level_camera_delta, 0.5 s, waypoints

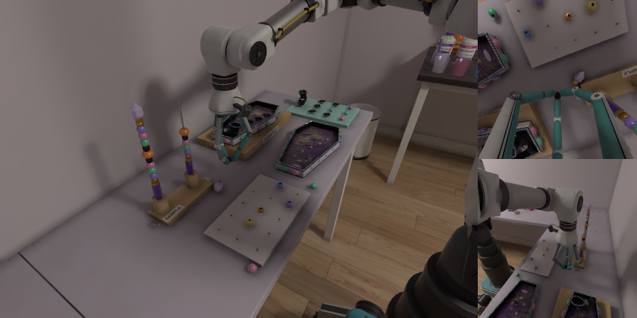R -39 429 619, 0 100 0, -99 0 -10, 10, tips 0 -10 199, 10 6 199, -11 6 199. Camera 492, -2 57 82, 100 3 0

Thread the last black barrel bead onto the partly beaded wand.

R464370469500500500490t500506498i492496497m509494497
